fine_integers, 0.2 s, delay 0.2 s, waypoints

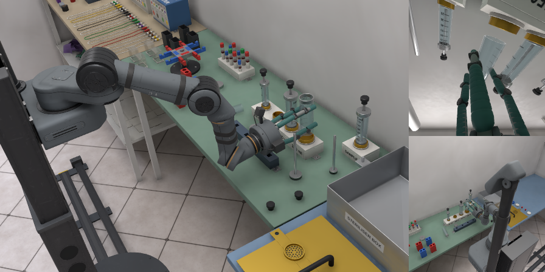R 741 -255 157, 100 0 8, 7 50 -87, 66. Base. Camera -47 -1254 1069, 31 73 -60, 87 -47 -13
74139,-25533,15657,-7779,13366,-8412,6568,0,0,0

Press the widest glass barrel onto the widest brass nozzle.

74473,-25271,15457,-7678,13488,-8517,5699,11,73,3
